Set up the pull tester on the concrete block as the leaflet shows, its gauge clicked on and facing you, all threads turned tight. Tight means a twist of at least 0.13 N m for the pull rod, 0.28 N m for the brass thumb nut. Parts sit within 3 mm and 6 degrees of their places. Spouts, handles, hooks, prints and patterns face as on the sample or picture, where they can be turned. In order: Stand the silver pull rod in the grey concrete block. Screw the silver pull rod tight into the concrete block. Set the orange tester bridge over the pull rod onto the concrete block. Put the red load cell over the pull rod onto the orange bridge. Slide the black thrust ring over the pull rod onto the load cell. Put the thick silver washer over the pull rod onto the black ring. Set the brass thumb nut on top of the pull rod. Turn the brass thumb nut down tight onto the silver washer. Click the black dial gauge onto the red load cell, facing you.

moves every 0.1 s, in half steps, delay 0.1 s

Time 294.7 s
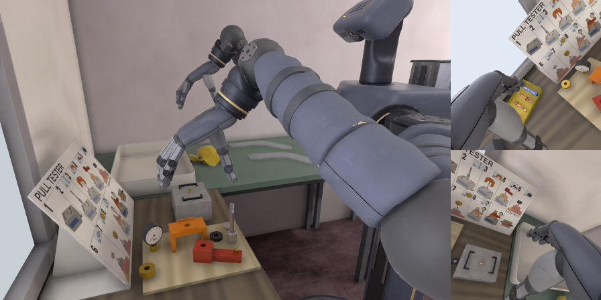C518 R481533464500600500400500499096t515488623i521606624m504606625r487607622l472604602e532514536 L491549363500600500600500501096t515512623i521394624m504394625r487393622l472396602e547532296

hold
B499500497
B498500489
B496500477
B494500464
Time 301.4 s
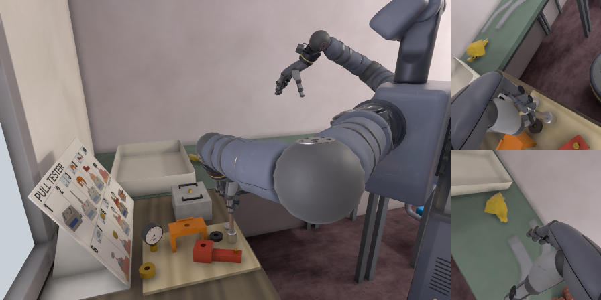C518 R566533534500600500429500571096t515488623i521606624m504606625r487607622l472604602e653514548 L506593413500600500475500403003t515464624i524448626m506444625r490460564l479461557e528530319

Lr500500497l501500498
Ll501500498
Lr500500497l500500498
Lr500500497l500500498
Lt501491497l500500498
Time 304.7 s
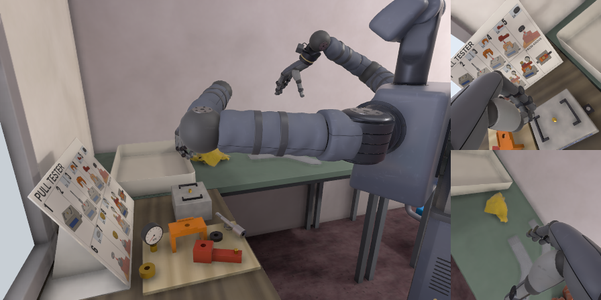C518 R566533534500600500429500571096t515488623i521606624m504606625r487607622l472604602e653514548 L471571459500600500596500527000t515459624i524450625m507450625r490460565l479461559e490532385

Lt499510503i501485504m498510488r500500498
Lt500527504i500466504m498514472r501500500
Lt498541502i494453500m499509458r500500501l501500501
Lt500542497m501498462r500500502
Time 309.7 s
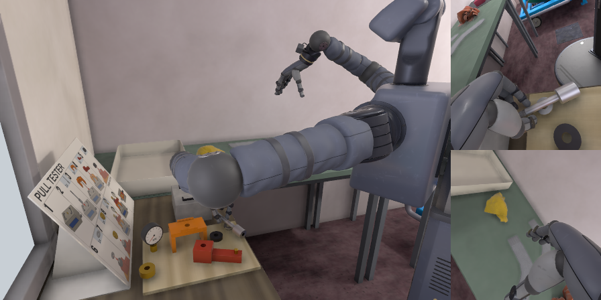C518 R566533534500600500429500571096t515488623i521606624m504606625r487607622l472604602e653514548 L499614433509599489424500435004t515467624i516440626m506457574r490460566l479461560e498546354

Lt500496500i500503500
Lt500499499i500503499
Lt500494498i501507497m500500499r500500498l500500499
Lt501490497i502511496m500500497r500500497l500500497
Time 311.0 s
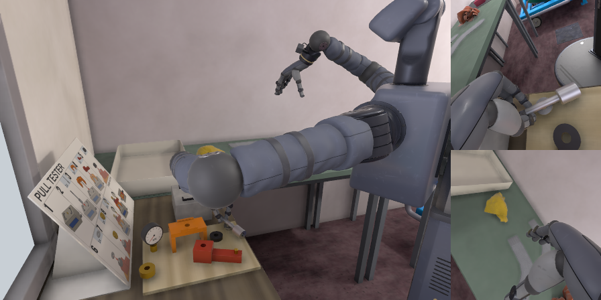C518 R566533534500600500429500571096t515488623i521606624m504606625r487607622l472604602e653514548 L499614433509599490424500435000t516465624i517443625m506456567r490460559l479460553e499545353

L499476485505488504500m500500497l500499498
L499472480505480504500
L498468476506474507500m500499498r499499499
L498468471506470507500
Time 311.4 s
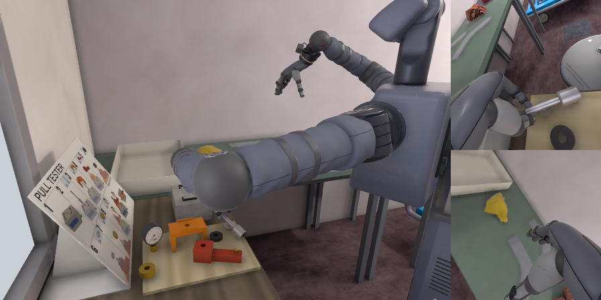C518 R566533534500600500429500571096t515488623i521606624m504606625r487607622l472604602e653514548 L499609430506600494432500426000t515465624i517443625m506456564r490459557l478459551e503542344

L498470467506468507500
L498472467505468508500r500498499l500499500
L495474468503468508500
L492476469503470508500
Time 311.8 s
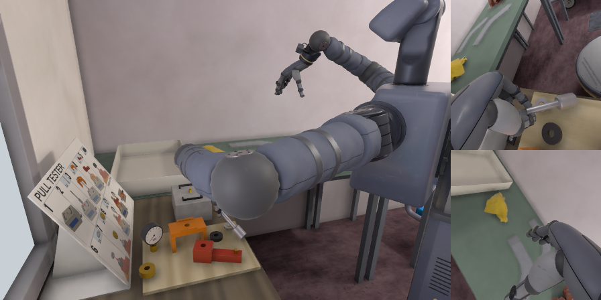C518 R566533534500600500429500571096t515488623i521606624m504606625r487607622l472604602e653514548 L498603423501600499451500413001t515465624i517443625m506455563r490458556l478458551e513537332

L491482473504470506500
L492486476502470505500
L497488480500474504500
L504488484502478507500e531498475
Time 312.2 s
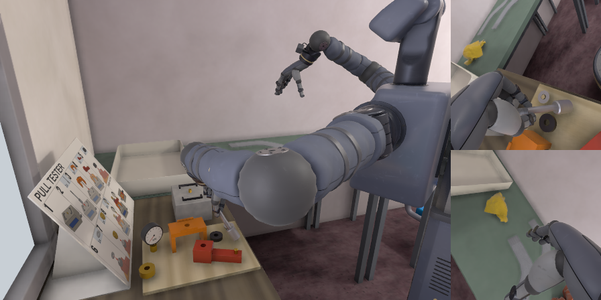C518 R566533534500600500429500571096t515488623i521606624m504606625r487607622l472604602e653514548 L496599418497600501472500404001t515465624i517443625m506455563r490457556l478458551e521534324

L512490490502486507500e531496475
L522490493502494507500e523496483
L528494494500498506500
L528494494502500507500
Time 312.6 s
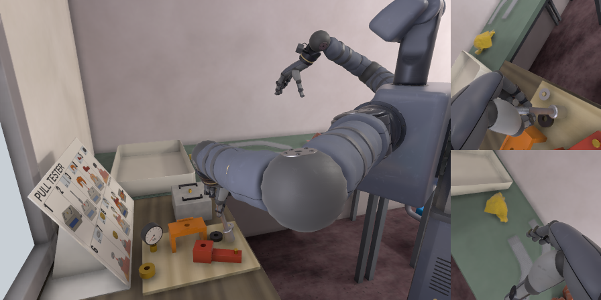C518 R566532534500600500429500571096t515488623i521606624m504606625r487607622l472604602e653514548 L499597416491600502480500402001t515465624i517443625m506455563r490457556l478458551e527533320

L528496494502500507500
L526498495502500505500
L523500496500500504500t503489496i501511496
L519500496500500504500
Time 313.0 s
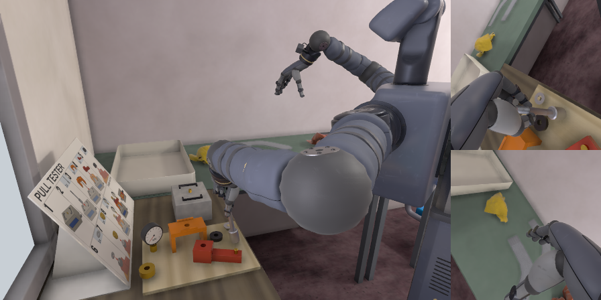C518 R566533534500600500429500571096t515488623i521606624m504606625r487607622l472604602e653514548 L505597414487599503481500402001t515465624i517443625m506455563r490457556l478458551e531532318

L513500499
hold
hold
L500498500
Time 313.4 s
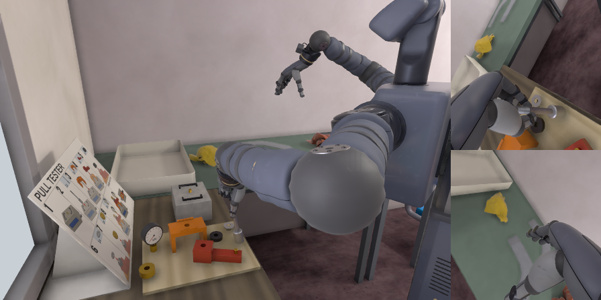C518 R566533534500600500429500571096t515488623i521606624m504606625r487607622l472604602e653514548 L507597414485599503481500402001t517465624i516443625m506455563r490457556l478458551e532531317

hold
Lt500489497
hold
L504498500
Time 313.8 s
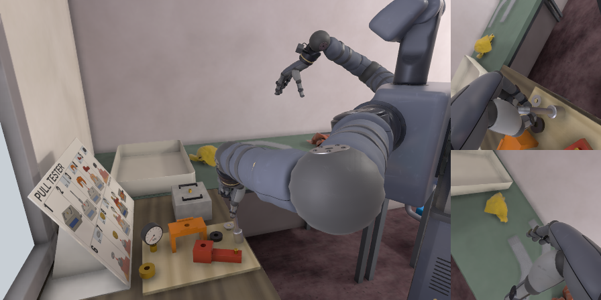C518 R566533534500600500429500571096t515488623i521606624m504606625r487607622l472604602e653514548 L507597414485599503481500402001t516465624i516443625m506455563r490457556l478458551e532531317

L510498497
L515500495
L517500496
L512498496
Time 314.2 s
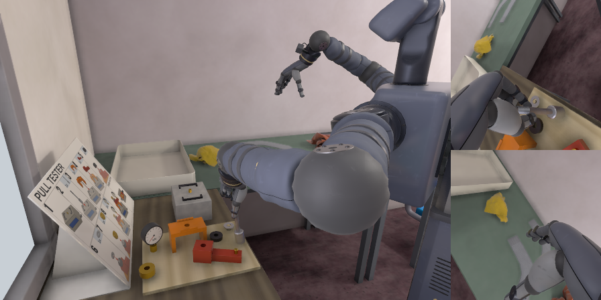C518 R566533534500600500429500571096t515488623i521606624m504606625r487607622l472604602e653514548 L509597414485599503481500402001t516465624i516443625m506455563r490457556l478458551e534531316

hold
hold
L502500501
hold
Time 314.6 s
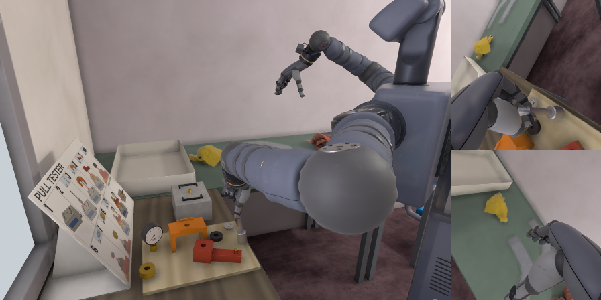C518 R566533534500600500429500571096t515488623i521606624m504606625r487607622l472604602e653514548 L510597413485599503481500402001t516465624i516443625m506455563r490457556l478458551e534531316

hold
L497498501500504504500
L493496502502506507500
L490496503503508510500
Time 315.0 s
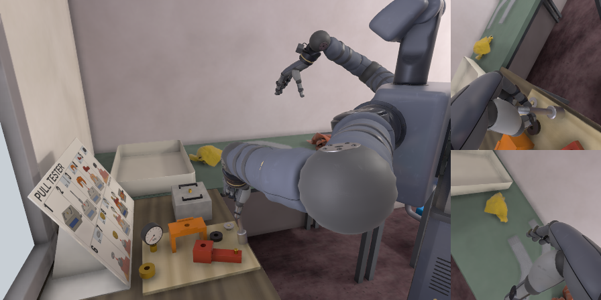C518 R566533534500600500429500571096t515488623i521606624m504606625r487607622l472604602e653514548 L509597413483599503479500402001t516465624i516443625m506455563r490457556l478458551e534531316

L492496503505508510500
L493496502505508510500
L493496502505508510500
L492498503503506510500
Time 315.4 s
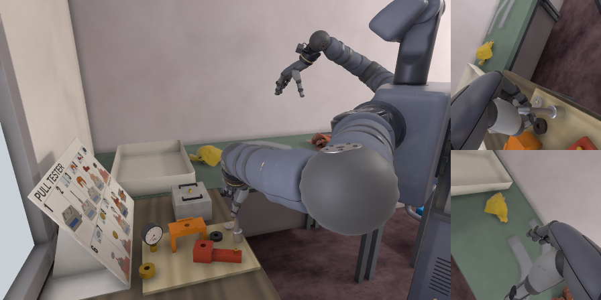C518 R566533534500600500429500571096t515488623i521606624m504606625r487607622l472604602e653514548 L507597414476597508473501404001t516465624i516443625m506455563r490457556l478458551e535531315

L492498503503506508500
L496500500
L500502500
L502504501
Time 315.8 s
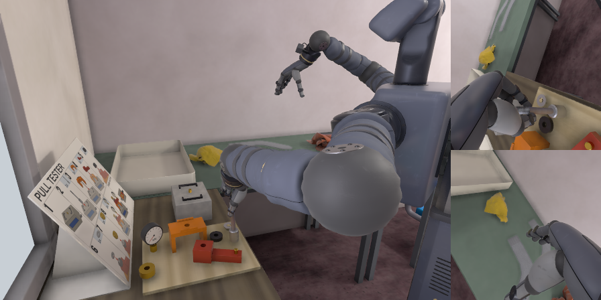C518 R566533534500600500429500571096t515488623i521606624m504606625r487607622l472604602e653514548 L506597415472596510470502405001t516465624i516443625m506455563r490457556l478458551e535531315

hold
L500500500
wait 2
Lt500494498i501506498
L500500500t501500500i500501500
Lt500502500i500498500
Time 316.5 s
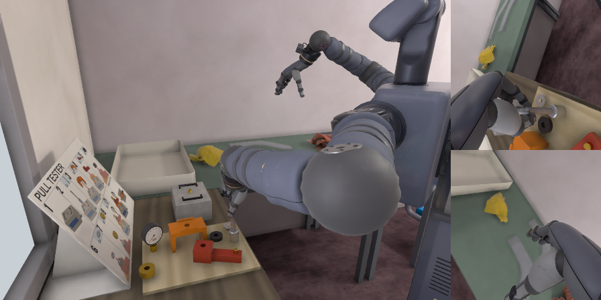C518 R566533534500600500429500571096t515488623i521606624m504606625r487607622l472604602e653514548 L506597415472596510470502405001t516465624i516443625m506455563r490457556l478458551e535531315

Lt500503500i500497500
Lt500504500i500496500
Lt500507500i499492500m500500502r500501502l500501501
Lt500507500i499491500m500503504r500500504l501502505
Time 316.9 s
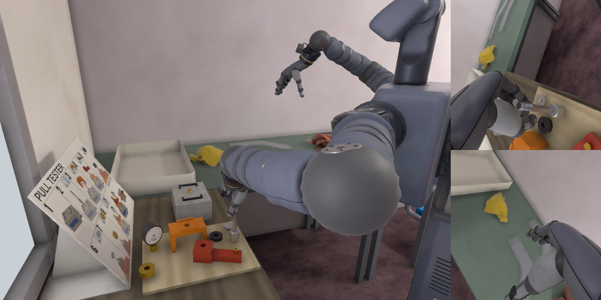C518 R566533534500600500429500571096t515488623i521606624m504606625r487607622l472604602e653514548 L506597415472596510470502405007t516469624i516439626m506455563r490457556l478458551e535531315

Lm500501507r500501505l500501503
Lt499503500m500500504r500503505l501502505
Lm500500503r500503504l500501504
Lm500500502r500502503
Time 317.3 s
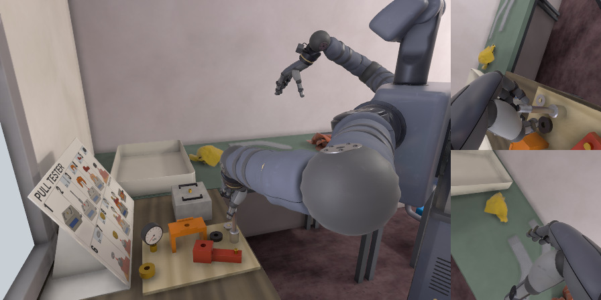C518 R566533534500600500429500571096t515488623i521606624m504606625r487607622l472604602e653514548 L506597415472596510470502405016t515475624i515431626m506456569r490459562l478460556e535531316

Lm500500502r500500502
Lm500500503r500500502l501500501
Lm500500503r500500502l501500501
Lm500500504
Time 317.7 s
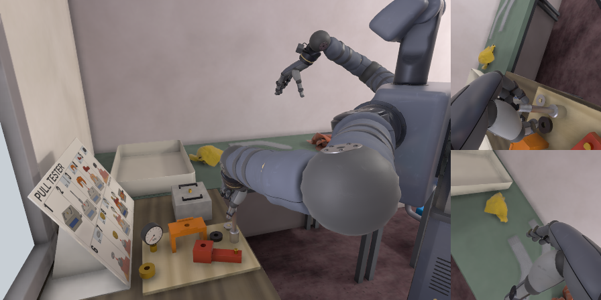C518 R566533534500600500429500571096t515488623i521606624m504606625r487607622l472604602e653514548 L506597415472596510470502405017t515476624i515431626m506457570r490460565l478461559e535531315

L500502500m500499505
hold
Lm499499505
L500498500498500499500m499498505
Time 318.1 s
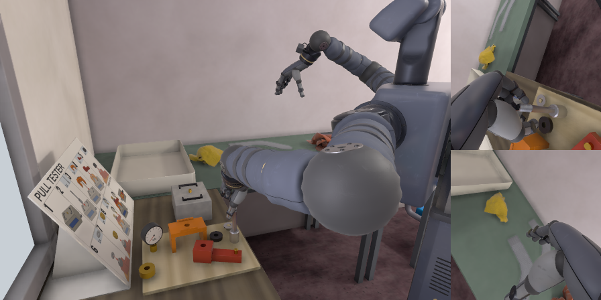C518 R567532534500600500429500571096t515488623i521606624m504606625r487607622l472604602e653514548 L506597415472595510470502405017t515476624i515431626m507457573r490460566l479461559e535531315

L500488500496498494500m499498505
L500476500496498488500
L497470501494498483500m501500500
L498468499491496478500m500500498
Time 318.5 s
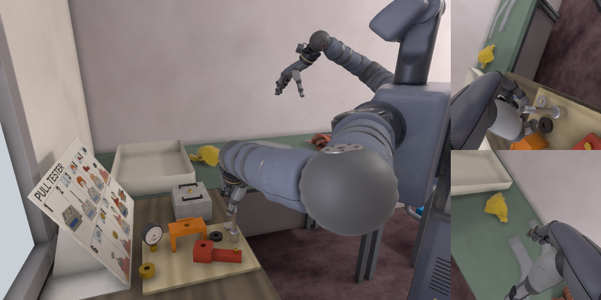C518 R566533534500600500429500571096t515488623i521606624m504606625r487607622l472604602e653514548 L506594415478597508471501404018t515476624i515431626m506455578r490460566l479461559e533531316

L500468500492496476500
L502470501493496478500m500501498
L504472500493496480500
L504476500494498483500
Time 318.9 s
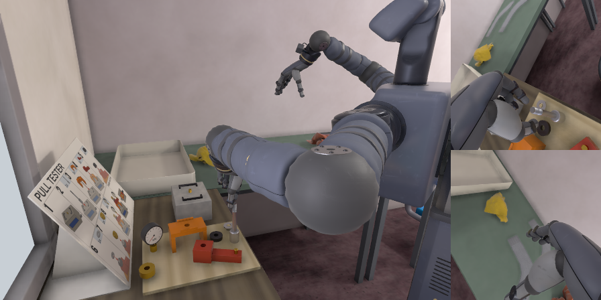C518 R566533534500600500429500571096t515488623i521606624m504606625r487607622l472604602e653514548 L507587414494600502474500403017t515476624i515431625m506456575r490460566l479461559e530532318

L502486501
hold
hold
hold
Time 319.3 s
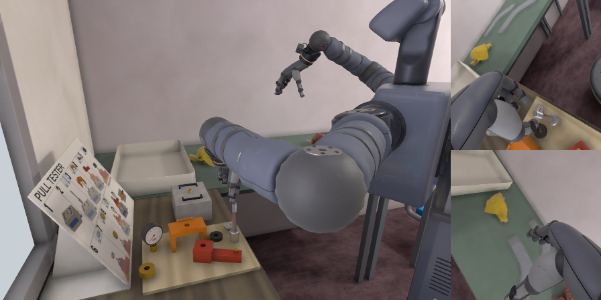C518 R566533534500600500429500571096t515488623i521606624m504606625r487607622l472604602e653514548 L508585414500600500475500403017t515476624i515431625m506457575r490460566l479461559e528532319

Lt500503501i500496501m500500502
Lt500512502i500486502m499498517
Lt500525501i503474501m498478540
Lt500531498i507470498m499450546
Lt500526497i506478497m499447533
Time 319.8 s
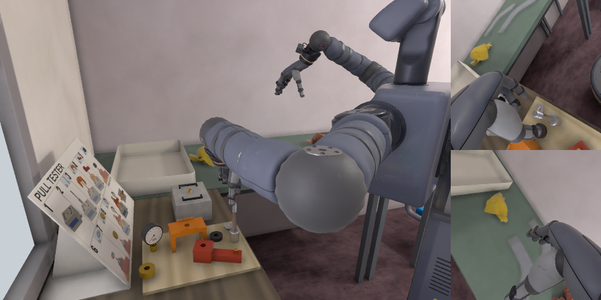C518 R566533534500600500429500571096t515488623i521606624m504606625r487607622l472604602e653514548 L508585414500600500475500403060t515497626i518407627m504439613r490460566l479461559e528532319

Li506487497m502459513
Li503495499m502478501
hold
hold
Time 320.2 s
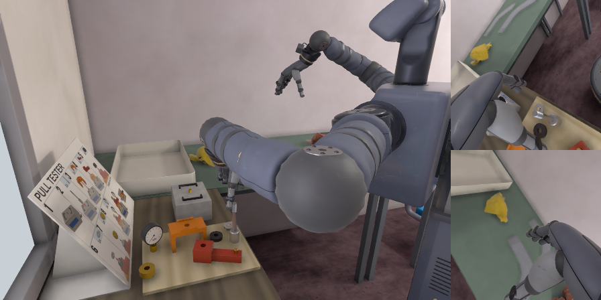C518 R566533534500600500429500571096t515488623i521606624m504606625r487607622l472604602e653514548 L508585414500600500475500403096t515512623i524394624m506395626r490460566l479461559e528532319

L499500497t500494502i500502501m500502500
L498502495t500485502i500510501m500511500
Lt500484501i500512501m500512500
Li500512500m500512500
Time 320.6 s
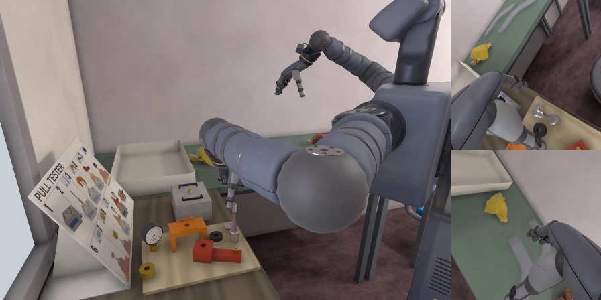C518 R566533534500600500429500571096t515488623i521606624m504606625r487607622l472604602e653514548 L507585414500600500475500403081t515500625i523404626m506403625r490460566l479461559e529532319

Lt500492499i500510499m500512500
Lt500488500i500510500m500512500
Lt500485500i500512500m500512500
Lt500487500i500512500m500512500
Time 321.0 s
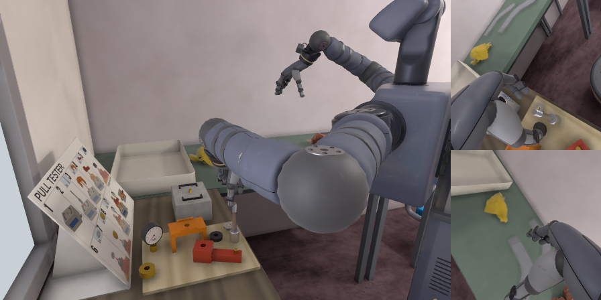C518 R566533534500600500429500571096t515488623i521606624m504606625r487607622l472604602e653514548 L507585414500600500475500403055t515487625i523417626m506417625r490460566l479461559e529532319

Lt500490500i500512500m500512500
Lt500501500i500501500m500501500
Lt501496499i500502499m500502499r500499499l500500499
Lt500497500i500504500m500504500r500499500l500500501
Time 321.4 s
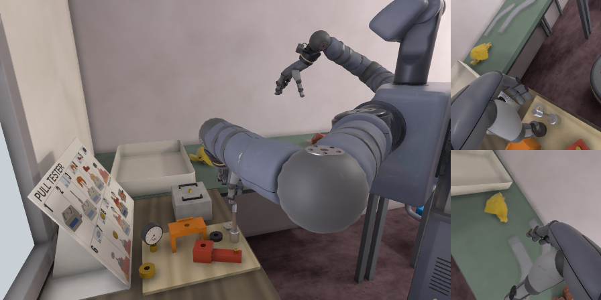C518 R566533534500600500429500571096t515488623i521606624m504606625r487607622l472604602e653514548 L507585414500600500475500403041t515480624i523424625m506425625r490460565l479461559e529532319

Lt500497500i500504500m500504500l500501500
Lt500495499i500504500m500504499r500500499l500500499
Lt500497500i500504500m500504500r500500501l501500500
L500508500t500496500i500505500m500505500
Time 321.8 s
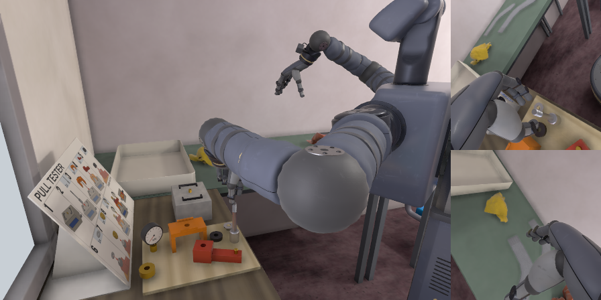C518 R566533534500600500429500571096t515488623i521606624m504606625r487607622l472604602e653514548 L507585414500600500475500403029t515474624i523430625m506430625r490460565l479461559e529532319

L500516500l500500501
L500524500500498500500t500497500i500505500m500505500
L500530500t500496500i500505500m500505500
L502526501i500505500
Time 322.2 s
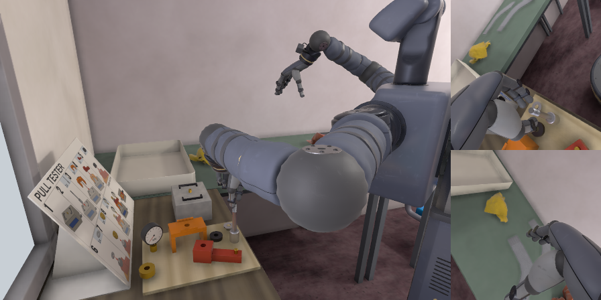C518 R566533534500600500429500571096t515488623i521606624m504606625r487607622l472604602e653514548 L507590414500600500475500403020t515471624i524436625m506436625r490459566l478461560e529532319

L500518500t500496500i500505500m500505500
L500510500t500497500i500505500m500505500
L500504500t500496500i500505500m500505500
Lt500496500i500505500m500505500
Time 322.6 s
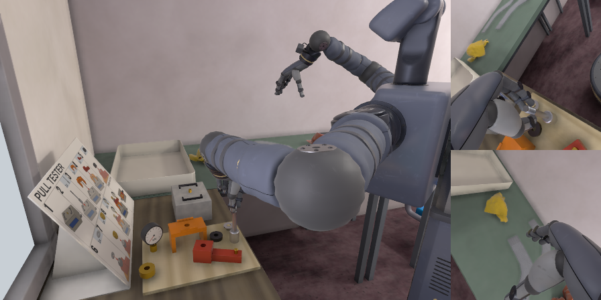C518 R566533534500600500429500571096t515488623i521606624m504606625r487607622l472604602e653514548 L507592414500600500475500403010t515467624i524442626m506442625r490459566l478461560e528532319

Lt500496500i500505500m500505500
Lt500496500i500506500m500505500
Lt500496499i500502499m500501499r500500499
Lt501491497i499503498m500503498r500500497l501500498
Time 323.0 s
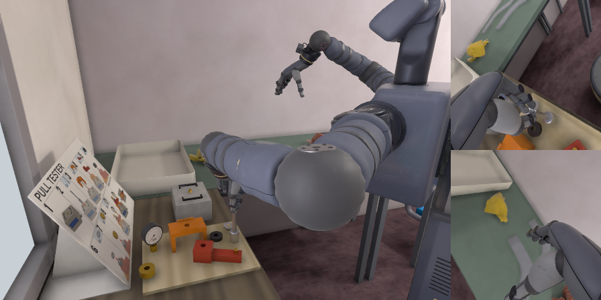C518 R566533534500600500429500571096t515488623i521606624m504606625r487607622l472604602e653514548 L507592414500600500475500403005t515466625i524446626m506445626r490459566l478461560e528532319

Lt501485494i498505497m499505496
Lt501487495r500500497l501500497
Lt501487495i498508497m499508496r500500497l501500497
Lt501488496m500507497r500500497
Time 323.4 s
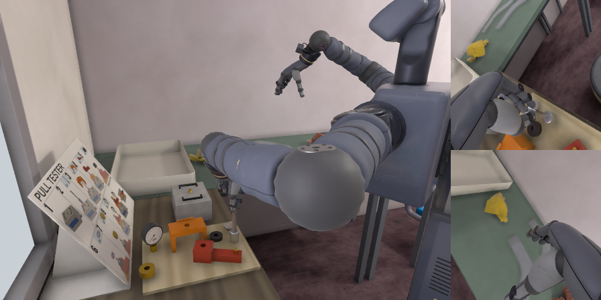C518 R566533534500600500429500571096t515488623i521606624m504606625r487607622l472604602e653514548 L507593414500600500475500403003t516463624i524445625m506445625r490460562l479461557e528532319

Lr500500497l501500498
Lr500500497l500500498
hold
L499492502500498500500r500499497l500500498
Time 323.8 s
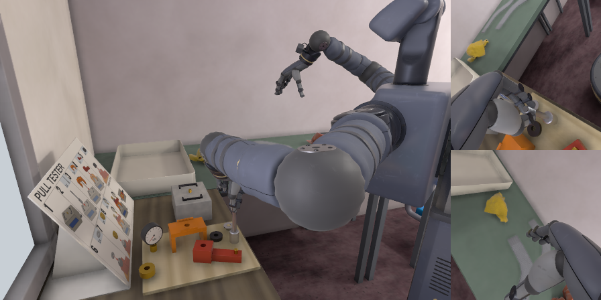C518 R566533534500600500429500571096t515488623i521606624m504606625r487607622l472604602e653514548 L507593414500600500475500403003t516463624i524445625m506446625r490460559l479461554e528532319

L495472507500490500500
L487454518500476500500
L471446536500452500500r499499499l500499499e486506508
L459450551500432500500e468514522
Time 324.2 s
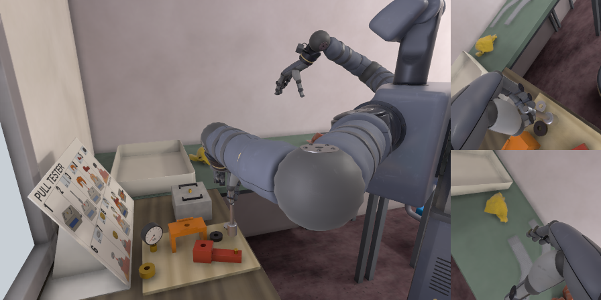C518 R566533534500600500429500571096t515488623i521606624m504606625r487607622l472604602e653514548 L504585418500600500494500400003t516463624i524445625m506446625r490459557l479461553e527532320

L455460558500424500500
L455468556500420500500t500487496r500499499l500499499
L459472553500420500500
L461474553502420501500
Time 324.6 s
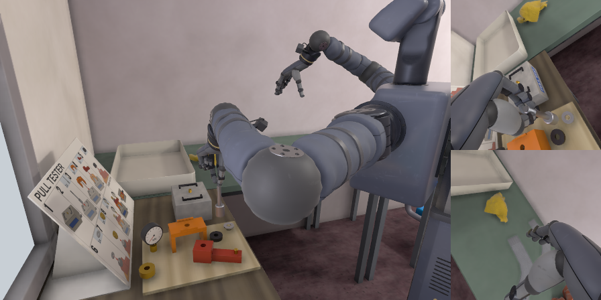C518 R566533534500600500429500571096t515488623i521606624m504606625r487607622l472604602e653514548 L494578429501600499549499413003t516463624i524445625m506446625r490458556l478459551e516535329

L459476553501418503500
L457476550499418502500
L459474551500418500500
L459474553500420500500
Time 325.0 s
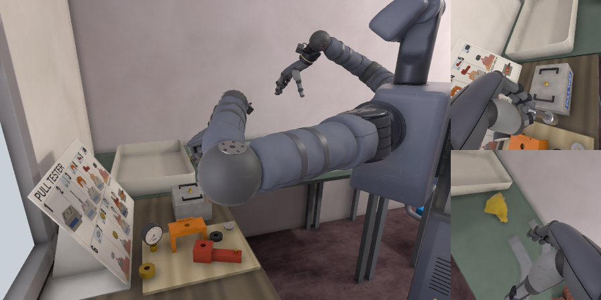C518 R566533534500600500429500571096t515488623i521606624m504606625r487607622l472604602e653514548 L485573440501600501589500455003t515463624i524445625m506446625r490458556l478459551e500539349

L455474556497420501500e444500637
L455476558497422501500e457486636
Re500500500 L454478560497430501500e473468622
L461488553498444499500e486462599
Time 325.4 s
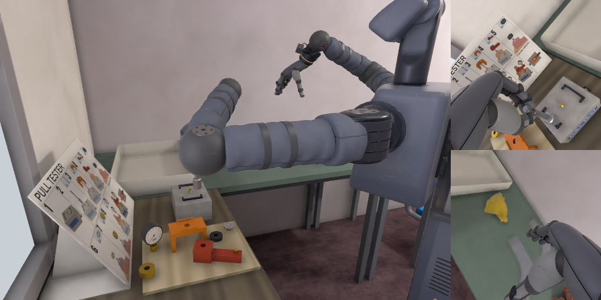C518 R566533534500600500429500571096t515488623i521606624m504606625r487607622l472604602e653514548 L476568453500600500600500509003t515463624i524445625m506446625r490458556l478459551e491536376

L471504538500464500500e495466564
L481516521499480502500e499478532
L491518507e500486511
L498514499e501492498
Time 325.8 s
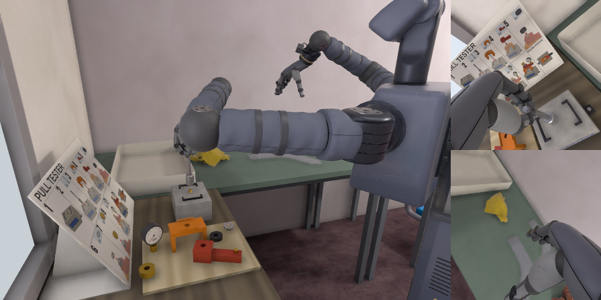C518 R566533534500600500429500571096t515488623i521606624m504606625r487607622l472604602e653514548 L471570458500600500596500527003t515463624i524445625m506446625r490458556l478459551e490531385

L503510499e501494498
L502508501e501494498
L500504500e501494498
L500502500
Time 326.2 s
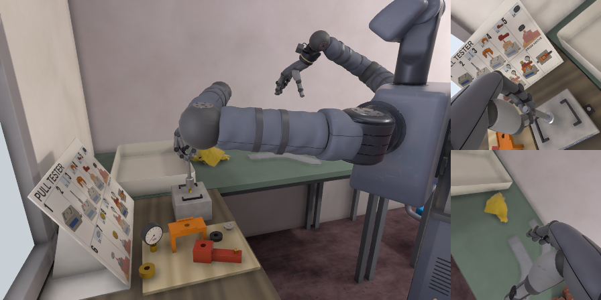C518 R566533534500600500429500571096t515488623i521606624m504606625r487607622l472604602e653514548 L471572458500600500596500527003t515463624i524445625m506446625r490458556l478459551e490530385

hold
hold
hold
hold
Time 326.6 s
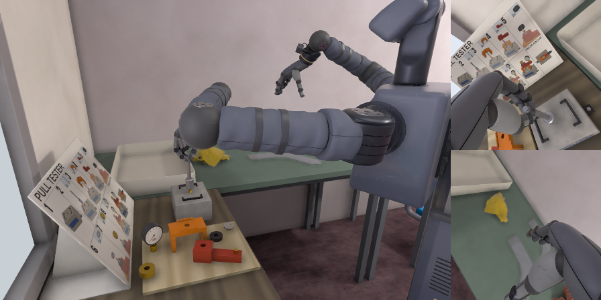C518 R566533534500600500429500571096t515488623i521606624m504606625r487607622l472604602e653514548 L471573458500600500596500527003t515463624i524445625m506446625r490458556l478459551e490530385

L503500499498500499500
L503502499496500500500
L501502498e500492504
L501502498497500501500e501486503
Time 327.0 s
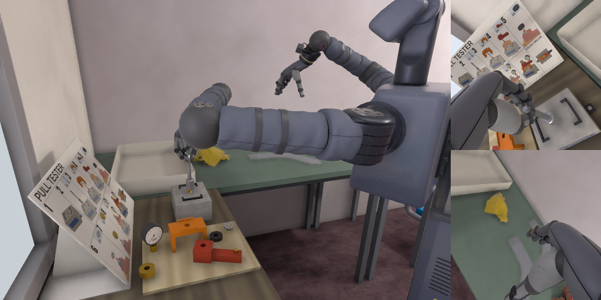C518 R566533534500600500429500571096t515488623i521606624m504606625r487607622l472604602e653514548 L471573458500600498596501527003t515463624i524445625m506446625r490458556l478459551e490530385

Le502484501
L502500501
L502500501
L500502500
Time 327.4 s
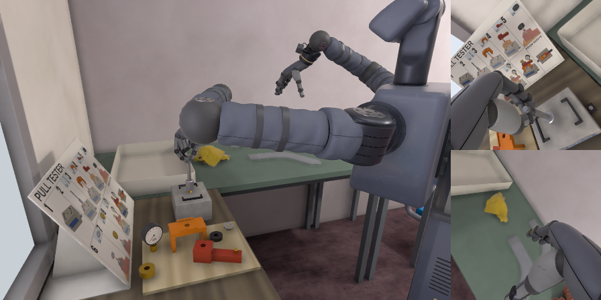C518 R566533534500600500429500571096t515488623i521606624m504606625r487607622l472604602e653514548 L471574458499600497596501527003t515463624i524445625m506446625r490458556l478459551e491528386

L501502498
L501502498
L500502500
hold
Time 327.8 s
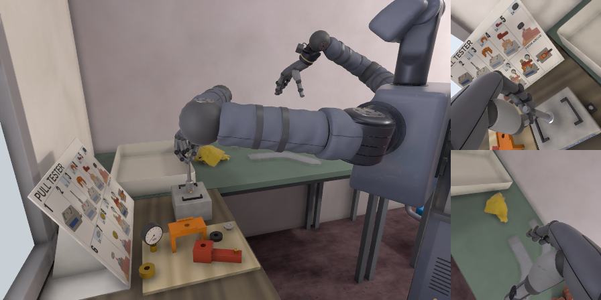C518 R566533534500600500429500571096t515488623i521606624m504606625r487607622l472604602e653514548 L471575458499600497596501527002t515463624i524445625m506446625r490458556l478459551e491528385

L501500498
hold
hold
L501500498500516500500
L501500498502534501500
